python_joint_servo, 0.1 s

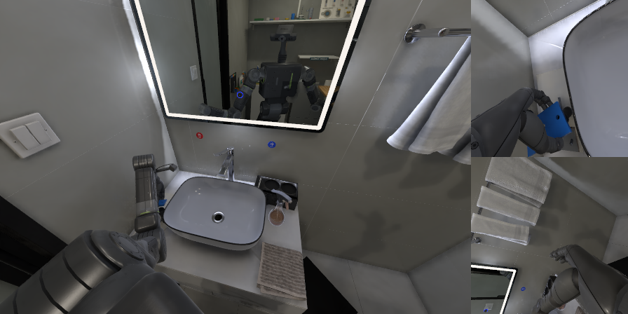R joints -6 32 45 120 93 -70 74, 385 -362 1126, 41 91 9, 85 -35 -39, 96, tips 15 -12 123, 21 106 124, 4 106 125, -13 107 122, -28 104 102. L joints 14 28 52 86 1 -109 -9, 239 620 833, -41 -32 -85, -53 -67 51, 63, tips 15 -5 124, 24 -83 125, 7 -83 125, -10 -43 56, -22 -42 51. Torso joints 333. Base. Head 35 36. Camera 69 52 1440, 65 47 -60, 58 -82 -1
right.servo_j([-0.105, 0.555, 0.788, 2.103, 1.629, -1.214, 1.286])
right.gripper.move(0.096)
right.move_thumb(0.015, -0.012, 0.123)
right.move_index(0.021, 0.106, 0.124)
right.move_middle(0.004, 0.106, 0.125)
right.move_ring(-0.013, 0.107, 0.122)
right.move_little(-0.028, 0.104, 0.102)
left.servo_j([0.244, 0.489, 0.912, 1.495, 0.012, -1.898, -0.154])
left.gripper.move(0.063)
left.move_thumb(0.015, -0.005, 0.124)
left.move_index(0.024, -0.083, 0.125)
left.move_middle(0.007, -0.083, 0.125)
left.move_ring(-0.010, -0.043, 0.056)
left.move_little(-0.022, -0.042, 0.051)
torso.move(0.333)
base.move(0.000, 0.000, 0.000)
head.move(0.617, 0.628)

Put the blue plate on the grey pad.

left.servo_j([0.091, 0.330, 1.092, 1.754, 0.228, -1.707, -0.343])
left.gripper.move(0.048)
left.move_thumb(0.016, -0.028, 0.122)
left.move_index(0.023, -0.071, 0.124)
left.move_middle(0.006, -0.073, 0.123)
left.move_little(-0.021, -0.041, 0.052)
head.move(0.614, 0.627)
